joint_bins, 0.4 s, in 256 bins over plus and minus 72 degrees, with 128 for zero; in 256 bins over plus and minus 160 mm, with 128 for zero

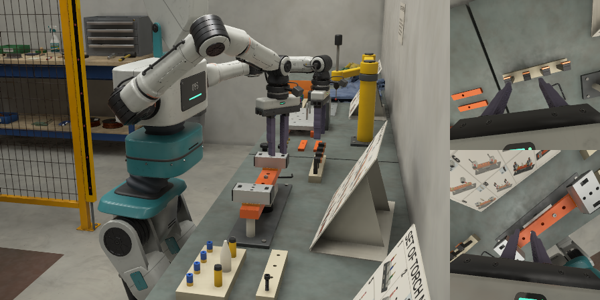R joints 129 6 -120 94 -49 67 113, 410 7 183, 0 1 -100, -69 -73 -1, 30. L joints 98 68 -93 90 -87 94 20, 470 428 137, 0 0 -100, -3 -100 0, 75. Torso joints 351. Base. Camera 774 -1535 649, -31 91 -28, 95 32 -1

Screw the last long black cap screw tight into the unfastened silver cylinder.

125 150 120 134 118 130 104 60 128 128 128 128 128 128 128 149 128 128 128 128
